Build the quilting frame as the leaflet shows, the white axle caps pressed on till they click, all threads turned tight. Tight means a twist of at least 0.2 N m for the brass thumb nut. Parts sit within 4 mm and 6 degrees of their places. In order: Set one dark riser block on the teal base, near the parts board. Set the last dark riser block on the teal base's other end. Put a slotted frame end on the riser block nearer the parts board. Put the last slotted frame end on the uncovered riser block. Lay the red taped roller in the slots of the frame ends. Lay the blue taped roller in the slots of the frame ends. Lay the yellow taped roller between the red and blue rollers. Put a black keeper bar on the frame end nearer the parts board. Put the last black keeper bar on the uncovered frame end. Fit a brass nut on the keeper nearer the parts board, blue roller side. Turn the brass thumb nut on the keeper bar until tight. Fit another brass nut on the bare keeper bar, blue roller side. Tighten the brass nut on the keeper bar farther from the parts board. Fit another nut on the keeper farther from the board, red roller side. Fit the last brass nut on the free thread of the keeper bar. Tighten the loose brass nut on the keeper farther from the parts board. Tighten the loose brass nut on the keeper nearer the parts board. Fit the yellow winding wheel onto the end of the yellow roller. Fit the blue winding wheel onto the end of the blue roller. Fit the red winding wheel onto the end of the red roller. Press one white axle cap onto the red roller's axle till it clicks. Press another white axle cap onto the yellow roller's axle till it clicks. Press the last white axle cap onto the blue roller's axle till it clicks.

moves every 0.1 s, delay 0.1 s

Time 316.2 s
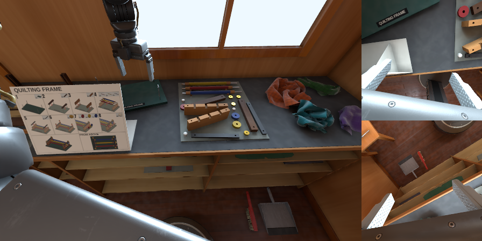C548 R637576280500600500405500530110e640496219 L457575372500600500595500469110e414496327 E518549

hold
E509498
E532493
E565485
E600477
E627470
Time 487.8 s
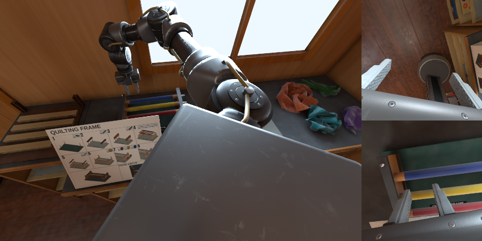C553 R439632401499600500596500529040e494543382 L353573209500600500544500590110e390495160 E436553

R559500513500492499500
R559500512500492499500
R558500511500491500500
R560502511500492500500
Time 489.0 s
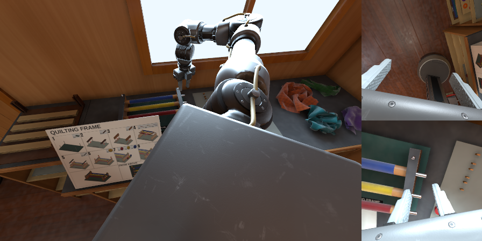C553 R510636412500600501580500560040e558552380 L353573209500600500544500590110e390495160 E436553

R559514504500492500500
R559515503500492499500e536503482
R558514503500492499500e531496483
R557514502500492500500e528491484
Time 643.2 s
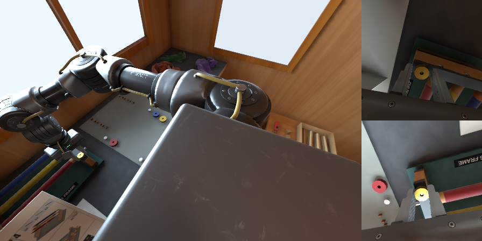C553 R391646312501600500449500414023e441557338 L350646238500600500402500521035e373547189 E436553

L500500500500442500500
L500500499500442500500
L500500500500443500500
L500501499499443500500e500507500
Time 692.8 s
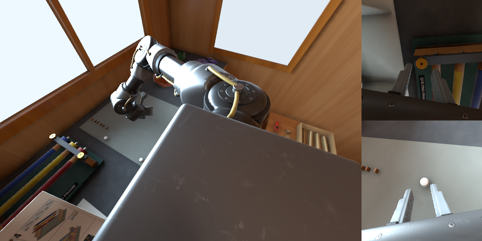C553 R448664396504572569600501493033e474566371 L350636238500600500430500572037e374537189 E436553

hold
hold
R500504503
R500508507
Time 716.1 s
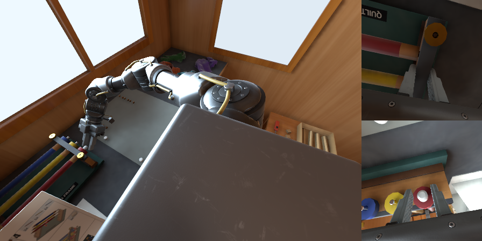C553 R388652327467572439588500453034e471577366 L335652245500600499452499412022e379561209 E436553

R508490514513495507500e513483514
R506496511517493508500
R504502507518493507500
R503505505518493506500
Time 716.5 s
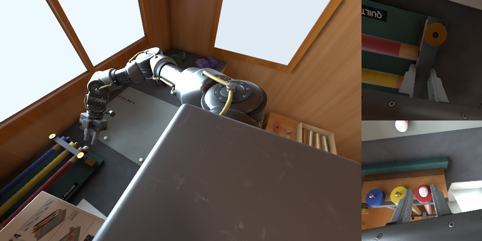C553 R391650332464579450590516461034e475572370 L335653245500600499452499412022e379562209 E436553

R502505505518492506500
R503506505518492506500
R503506505518492506500
R503506506518492505500
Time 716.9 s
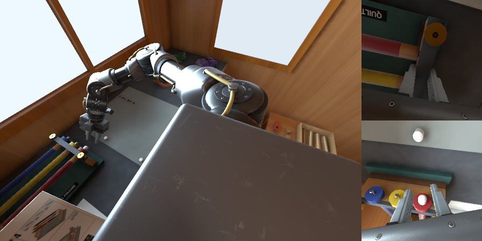C553 R391652334462585464592530474034e475570371 L335653245500600499452499412022e379562209 E436553

R502506506518492504500
R502507505518492504500
R502506505518492504500
R503505505518491503500
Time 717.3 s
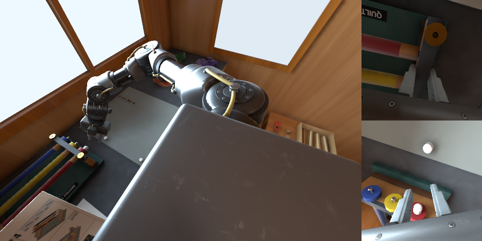C553 R393655337459590484591541496034e474568370 L335653245500600499452499412022e379562209 E436553

R503505506519491502500
R503506505519492502500e489495494
R503507505519492501500e488496493
R502506505518492501500e488498492
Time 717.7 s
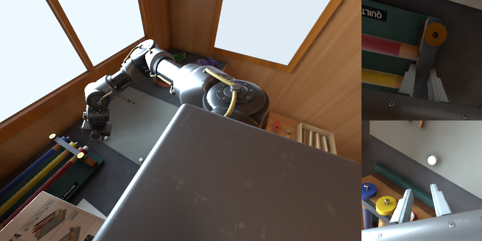C553 R394656339457590500589543515034e471566369 L335653245500600499452499412022e379562209 E436553

R503505505518492500500e487498491
R503505505519492500500
R503506505519492499500
R503506505519492499500
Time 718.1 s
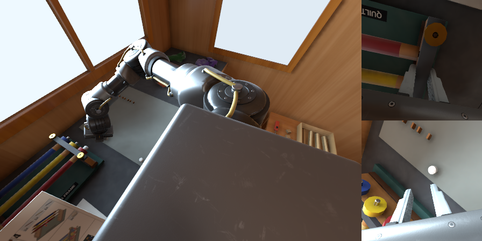C553 R395659341455587520586536537034e464566364 L335652245500600499452499412022e379561209 E436553

R503506506519492498500
R503506505519492498500
R503506505519493497500
R503507505519493497500
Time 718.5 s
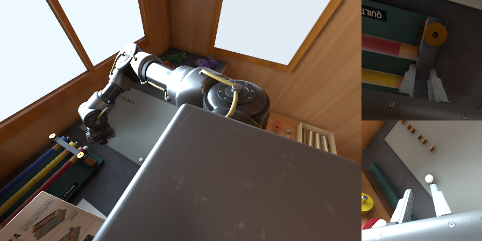C553 R396661343454581536581522554034e458567358 L335653245500600499452499412022e379561209 E436553

R503507505519493496500
R503506504516495496500e483508479
R502504503513496497500
R501503502
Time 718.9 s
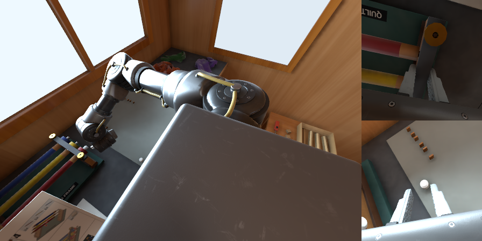C553 R397664345454573551577504564034e452571351 L335652245500600499452499412022e379561209 E436553

R501502501503499500500
hold
hold
hold
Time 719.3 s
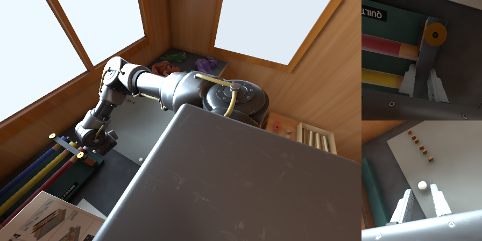C553 R397664346454571553576500565034e451571350 L335652245500600499452499412022e379561209 E436553

hold
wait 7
R498503502
R495507506
R492512510
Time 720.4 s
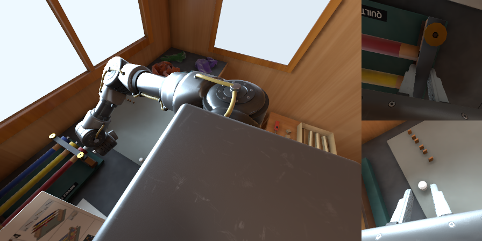C553 R397665346454571553576501565034e451571350 L335652245500600499452499412022e379561209 E436553

R491514512e503508500
R492513510e505510502
R494509507500500500500e505509502
R497504504e503505501
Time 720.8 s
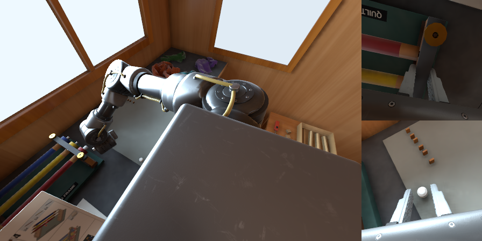C553 R393670350454571554576500565034e453575350 L335652245500600499452499412022e379561209 E436553

Re502502501
hold
hold
hold
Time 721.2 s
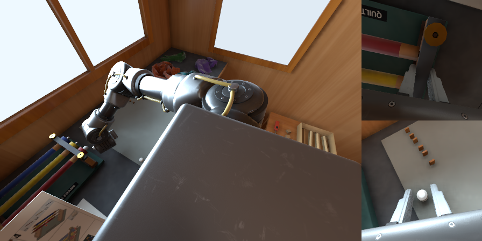C553 R393671351454571554576500565034e453576351 L335653245500600499452499412022e379561209 E436553

R500500499500500500466
hold
hold
hold
hold
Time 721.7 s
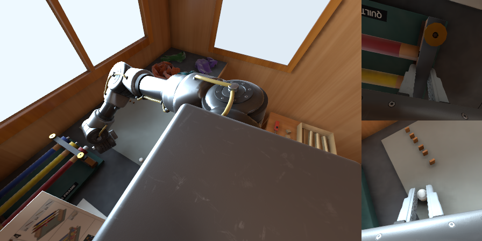C553 R393671351454571554576500565018e453576350 L335653245500600499452499412022e379561209 E436553

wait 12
R500491500
R500481500499500500500
R499468499496501502500
R498463498493502503500
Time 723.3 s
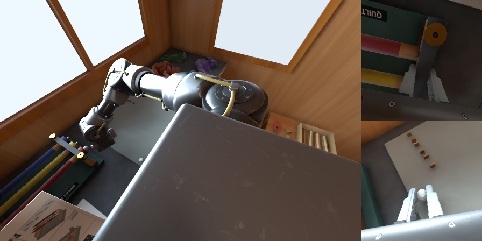C553 R393665351453571552576502565018e454572353 L335653246500600499452499412022e379562209 E436553

R496469497489503505500
R495480495485504507500
R494490494482504508500
R494493494481504508500
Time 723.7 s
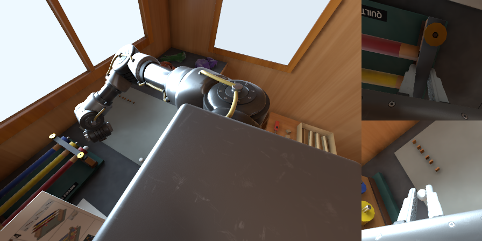C553 R391656349450575543578517560018e459566359 L335653246500600499452499412022e379562209 E436553

R494494495481504507500e519495516
R494495494481505506500
R494495494482505506500
R495496493482504506500
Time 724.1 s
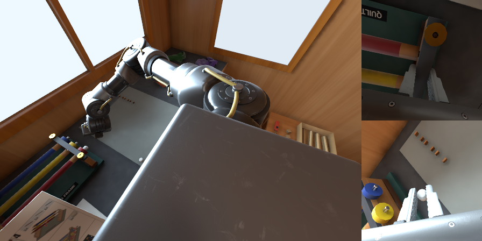C553 R389653347445580526579539547018e466564366 L335653245500600499452499412022e379561209 E436553

R495496494481504506500
R495496494481504505500
R495495495481505505500
R494495494481505504500
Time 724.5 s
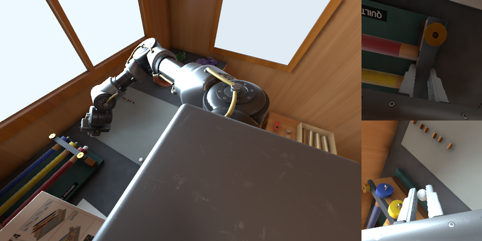C553 R387652345440580509578555531018e473566371 L335653245500600499452499412022e379561209 E436553

R494495494481505504500
R495496493481504503500
R495496495481504503500
R495496494480504503500
